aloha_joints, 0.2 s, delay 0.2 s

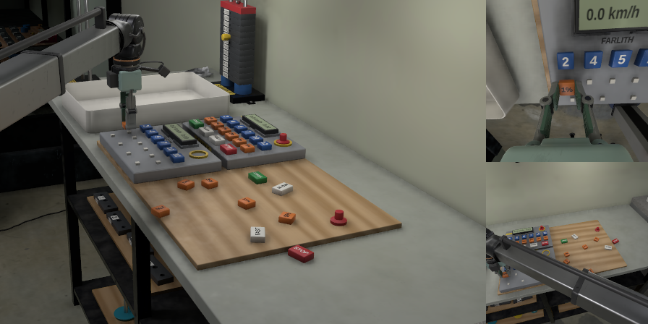R joints -48 93 253 254 0 -93 50, 702 714 72, 0 0 -100, -4 -100 0, 26. Torso joints 617. Base. Camera 169 -889 618, 44 82 -36, 89 -46 3
[-0.830, 1.615, 0.253, 0.254, 0.001, -1.614, 0.870, 0.27, 0.617, 0.000, 0.000, 0.000]

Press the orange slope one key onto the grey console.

[-0.830, 1.596, 0.253, 0.254, 0.001, -1.595, 0.870, 0.00, 0.617, 0.000, 0.000, 0.000]
